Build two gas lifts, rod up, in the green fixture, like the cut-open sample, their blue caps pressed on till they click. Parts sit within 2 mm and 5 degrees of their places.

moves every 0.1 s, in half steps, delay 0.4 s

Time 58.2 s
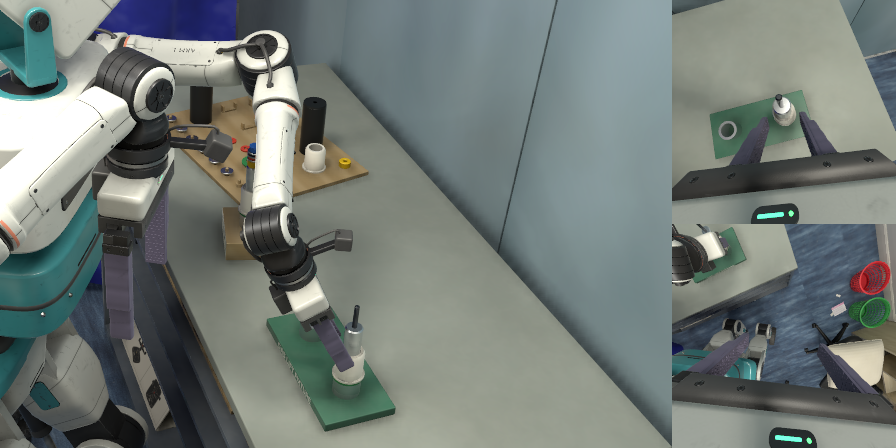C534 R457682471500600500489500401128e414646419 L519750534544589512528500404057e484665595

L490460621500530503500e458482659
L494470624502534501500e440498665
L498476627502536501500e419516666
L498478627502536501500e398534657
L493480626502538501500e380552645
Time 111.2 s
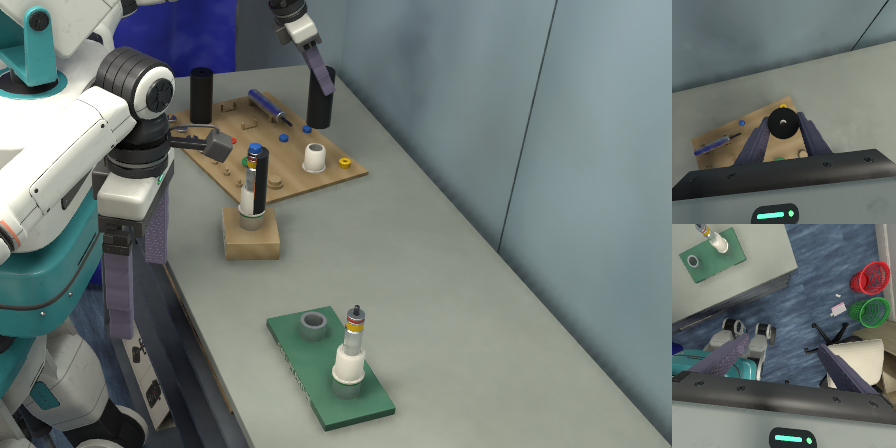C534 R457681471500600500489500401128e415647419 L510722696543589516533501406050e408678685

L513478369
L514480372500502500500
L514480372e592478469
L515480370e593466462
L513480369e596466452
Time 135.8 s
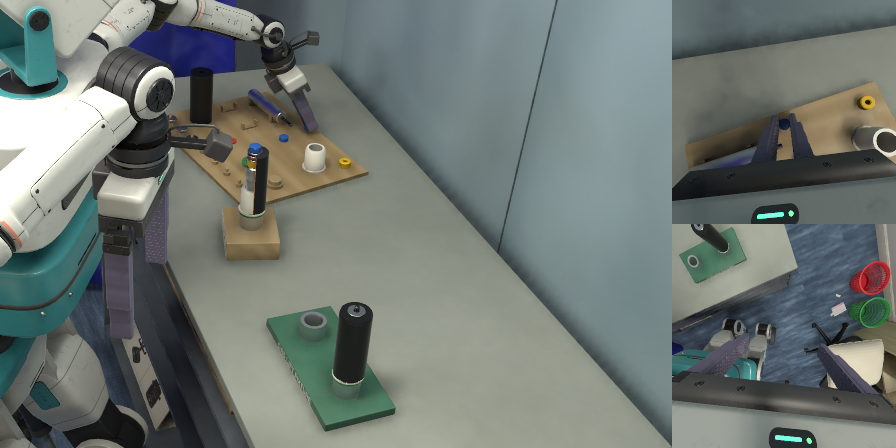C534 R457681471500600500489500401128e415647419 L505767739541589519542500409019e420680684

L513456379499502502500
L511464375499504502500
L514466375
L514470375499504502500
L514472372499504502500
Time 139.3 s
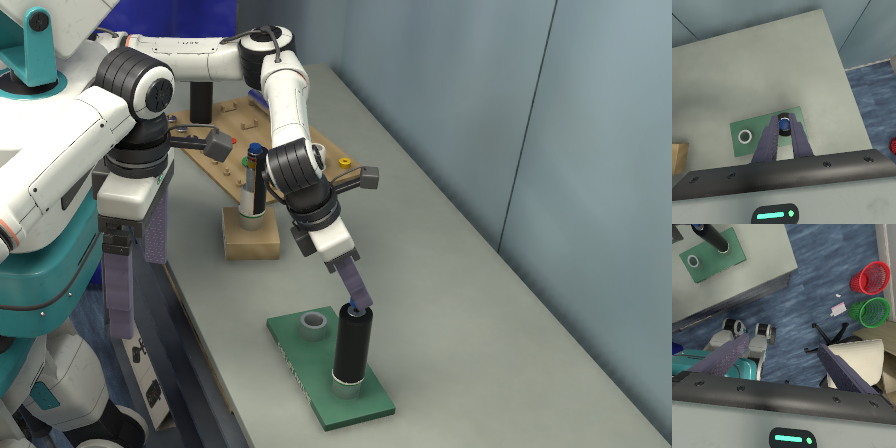C534 R457681471500600500489500401128e414646419 L527727535543589514530500405019e485664600

L502512501
L500512500
L500512500
L500512500
L499516502
L499520502
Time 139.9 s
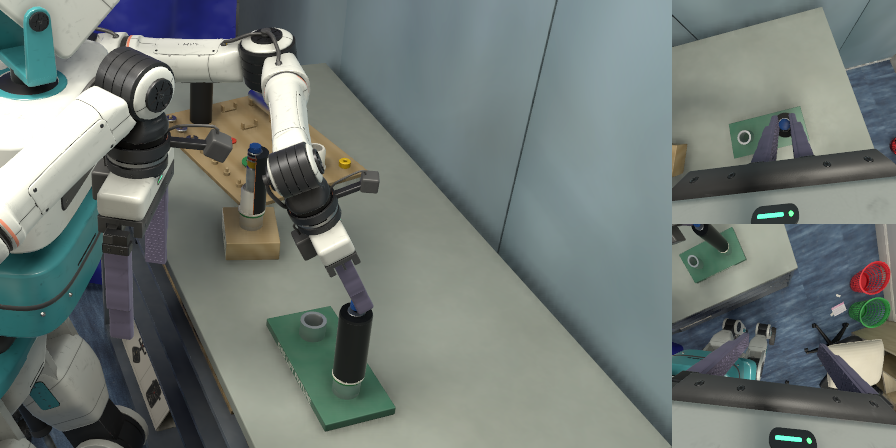C534 R457681471500600500489500401128e414646419 L527729535543589514530500405019e485666600

L500524500
L499526502
L499526502
hold
hold
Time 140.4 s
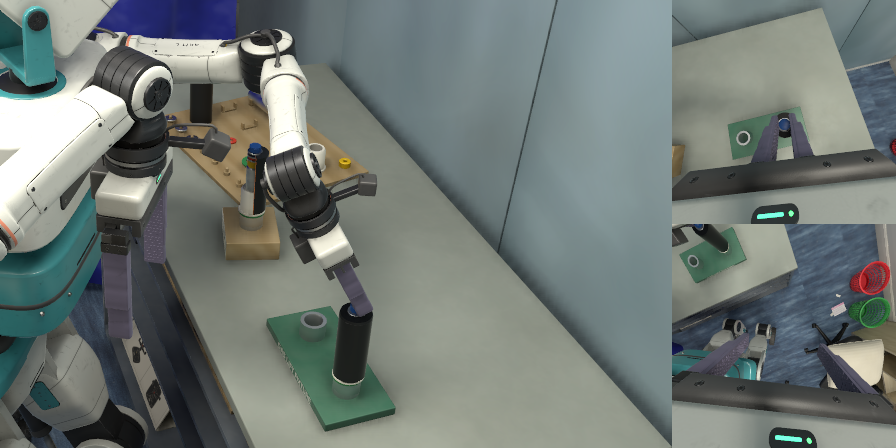C534 R457681471500600500489500401128e414646419 L527729535544589514531499405019e485666600

L499528502
hold
L499530502
hold
hold
L499520502
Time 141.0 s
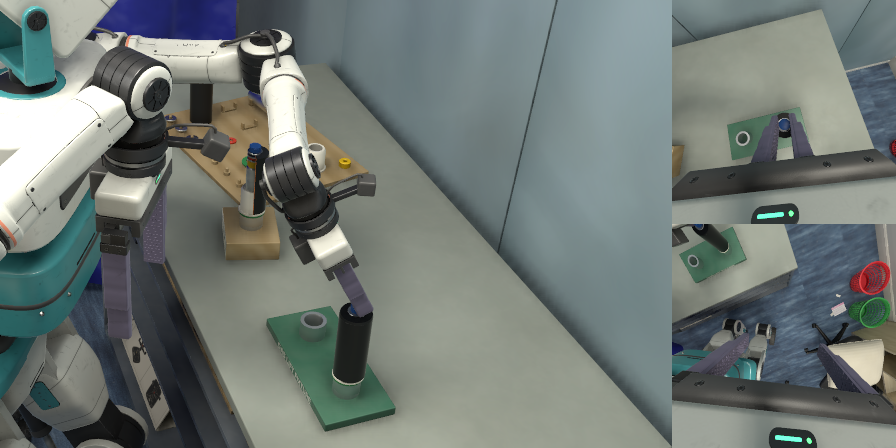C534 R457681471500600500489500401128e414646419 L527730535545588514531499405020e485666600

L499512502
L499508502
L499504502500500503515
L499502502
hold
L500502500
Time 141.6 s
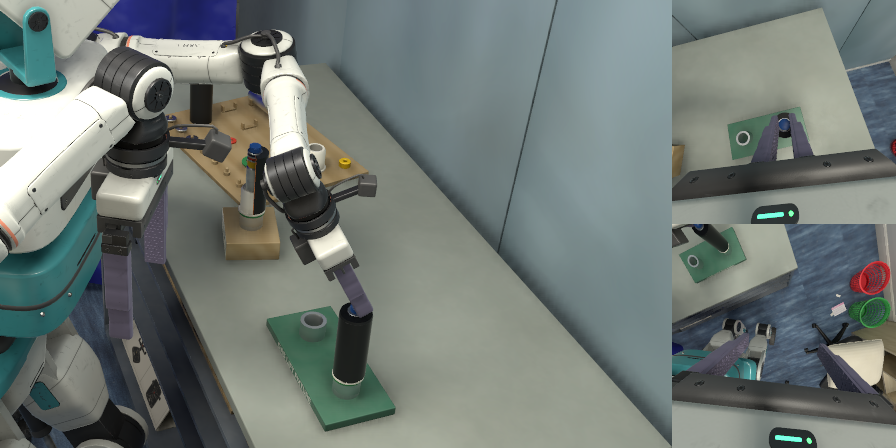C534 R457682471500600500489500401128e414646419 L527730535544589514531500405019e485666600

hold
hold
hold
hold
L500482500
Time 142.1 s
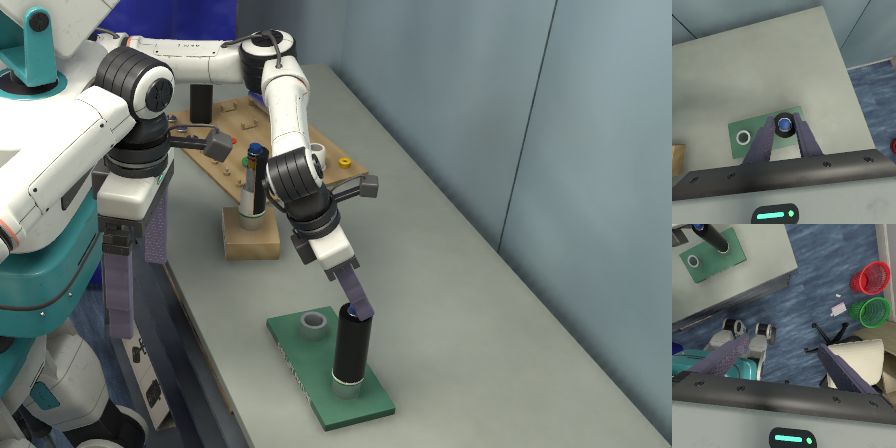C534 R457681471500600500489500401128e414646419 L527730535543589514531500405034e485666600

L499466504
L495464522500502503500
L490472544499506504500
L485486575499510507500
L479498602500512510500
L475506616500514513500
L473510622500518516500
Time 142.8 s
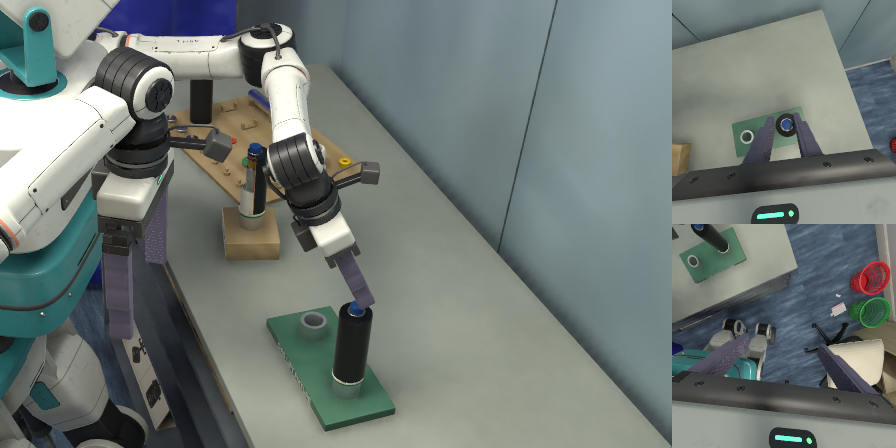C534 R457681471500600500489500401128e414646419 L526724539542590513529500404034e485662606

L472512624502520517500
L472514624503520518500e447512616
L473516625504522521500e440508603
L472516627505524522503
L470514625506524521500
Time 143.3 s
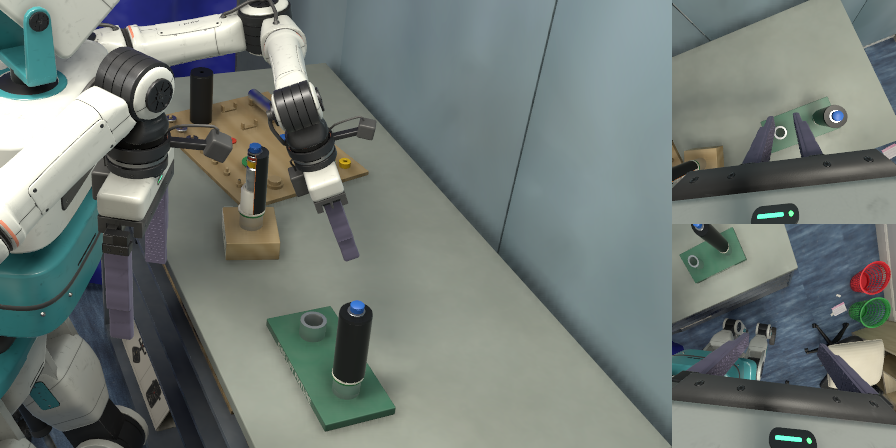C534 R457681471500600500489500401128e414646419 L520724569534594507515502401034e478665640

L470514625506524521504
L472516627508526522500
L472516627511526522500
L472516627512526520500
L471516628512526520503
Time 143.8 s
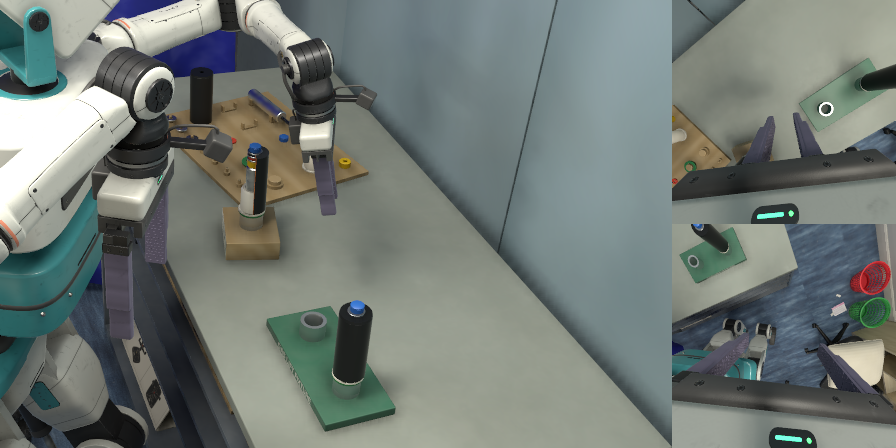C534 R457681471500600500489500401128e414646419 L512728603517598505492506401038e459669666

L472516629512526520500
L472516629513526519500
L472516629516524518500
L474514628517524517500
L475516629516524515500
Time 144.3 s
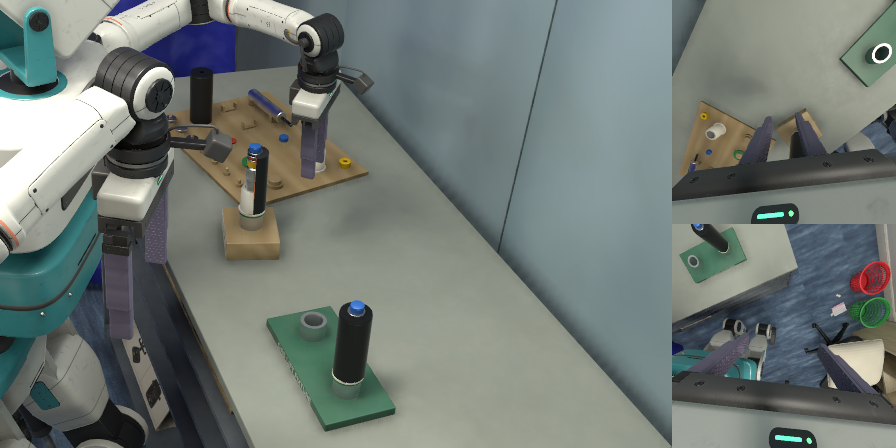C534 R457681471500600500489500401128e414646419 L504732639499599511466511407041e443674677

L475516629517524514500
L475516629516522513500
L478518629517522511500
L478518629518522509500
L478520629517520508500
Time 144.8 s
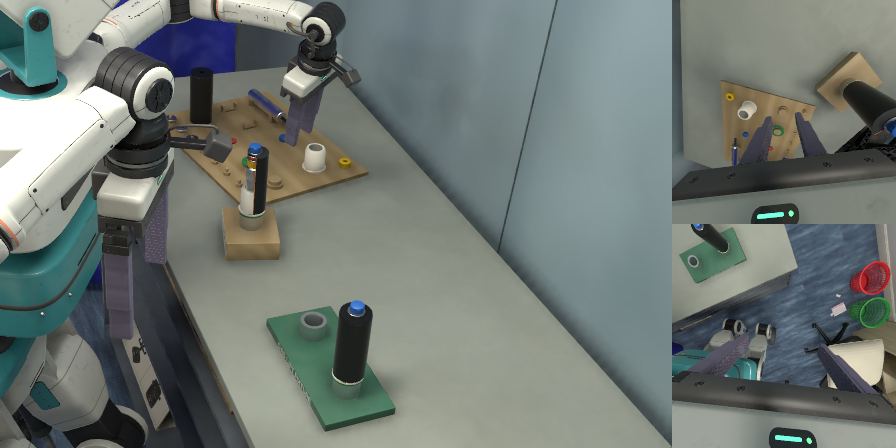C534 R457681471500600500489500401128e414646419 L497737675487596526443515419041e433676681

L479522627515518507500
L480524626513516506500
L480526626512514504500
L482528624512512504500
L483534620509508502500
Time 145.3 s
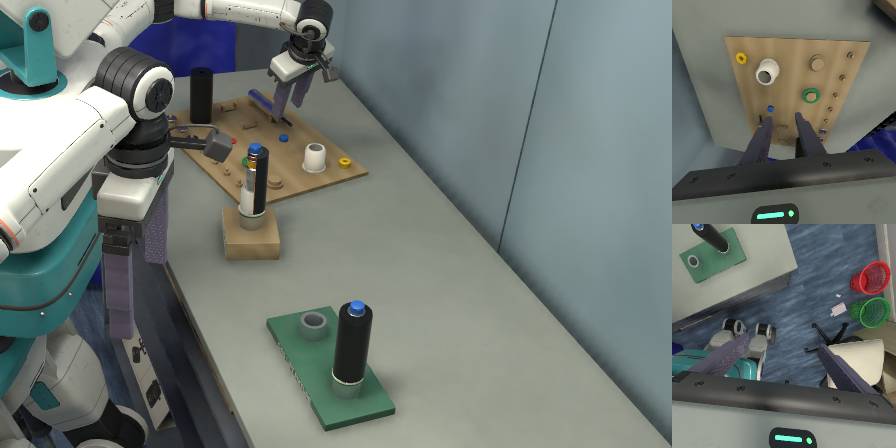C534 R457681471500600500489500401128e414646419 L490742711484589542427518434041e425678684

L483540613
L487544592e536504493
L494544567e540504492
L501536537
L506530512
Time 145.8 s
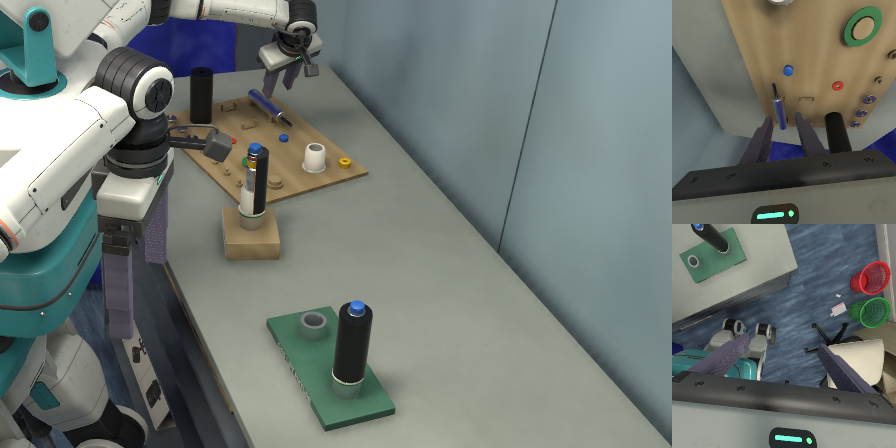C534 R457681471500600500489500401128e414646419 L484749743484585550420520443041e425679684

L504522501
L504512498
hold
hold
hold
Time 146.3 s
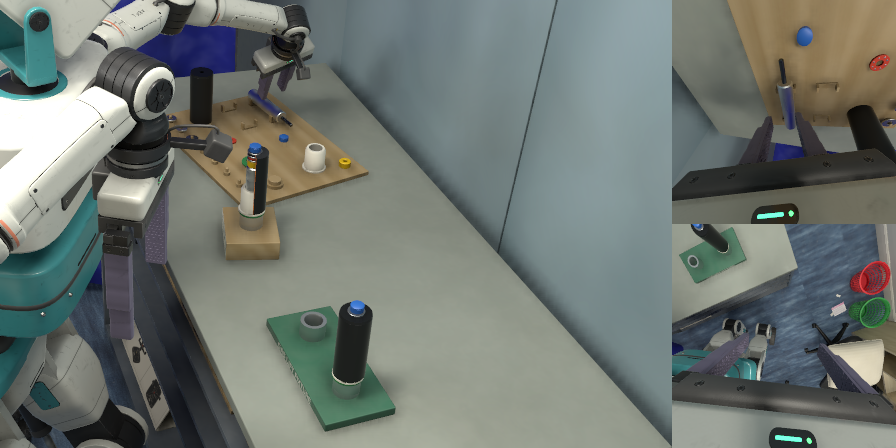C534 R457681471500600500489500401128e414646419 L481761759485585551420520443041e434681681

L497514497
L495528496
L500534497
L501532498
L501524498
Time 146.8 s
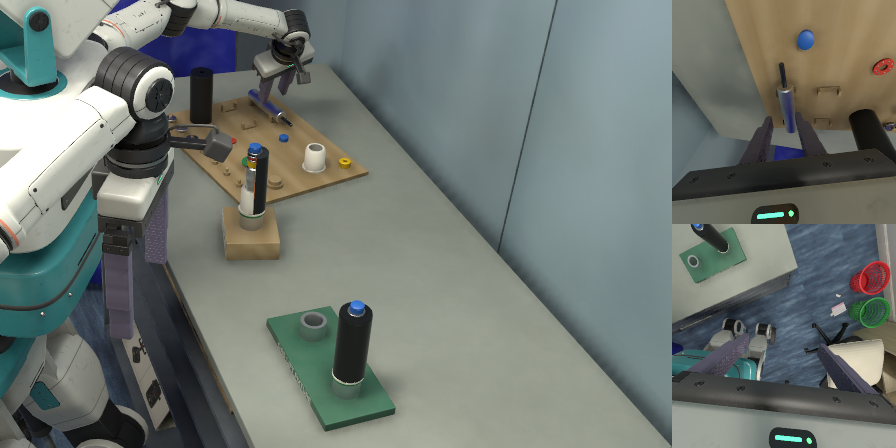C534 R457681471500600500489500401128e414646419 L482762758486585551420521443041e434682681

L500516500
L500508500
hold
L500500500500498500460
L500500500500498500460
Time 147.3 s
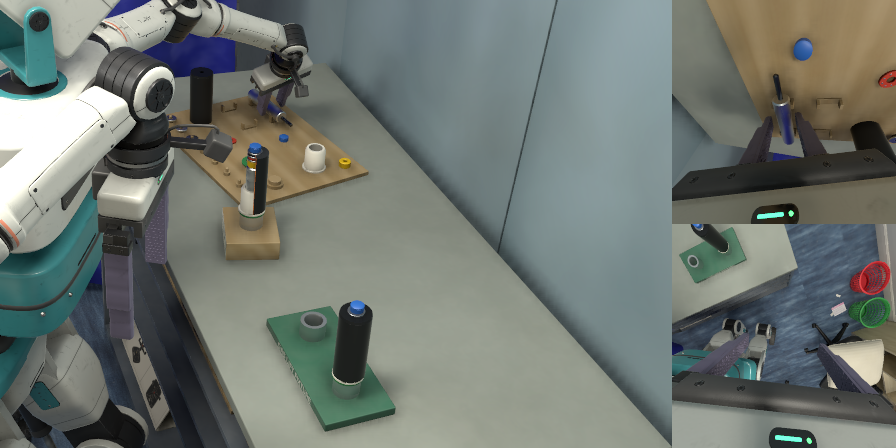C534 R457681471500600500489500401128e414646419 L481770758485585551420521443041e437684680

L500500500500500500460
hold
L500500500500500500473
hold
hold
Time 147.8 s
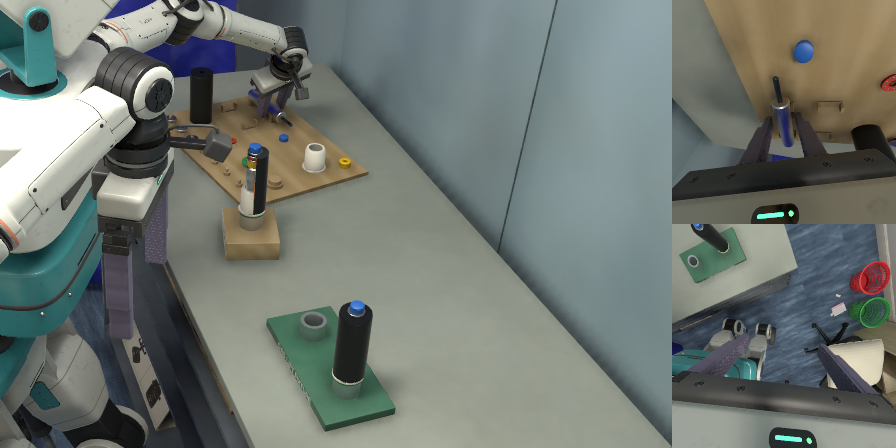C534 R457681471500600500489500401128e414646419 L481770758485585551421521443041e437685679

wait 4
L500482500
L500460500
L500438500
L500424497
L503430484
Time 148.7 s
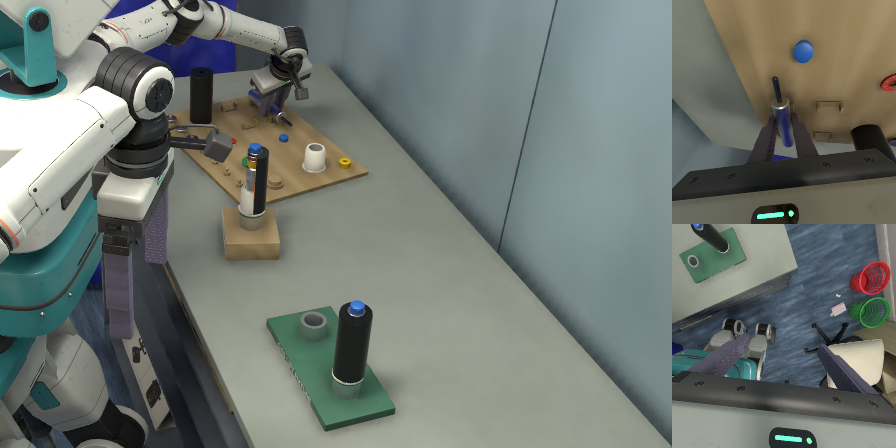C534 R457681472500600500489500401128e414646419 L481769758485585551421520443027e437684680

L506446464
L511456432
L516458405
L518462389
L520468380
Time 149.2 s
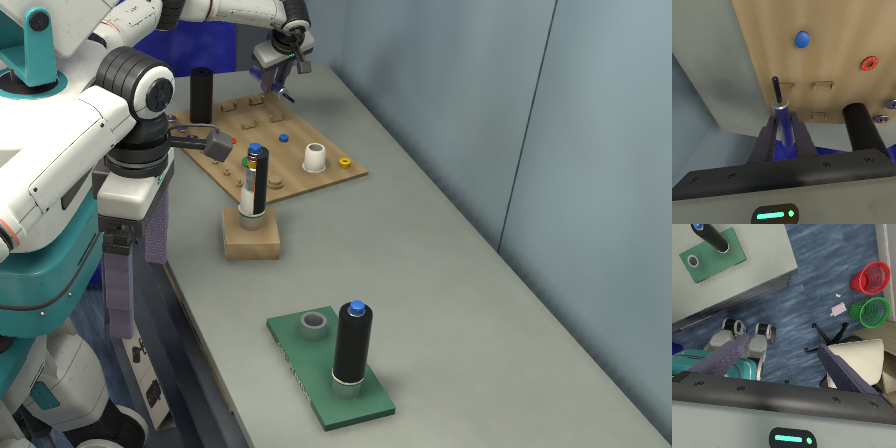C534 R457681472500600500489500401128e414646419 L482752754485585551421521443027e428679683

L520474377
L520476377
L521478376
L520480374
L520482374
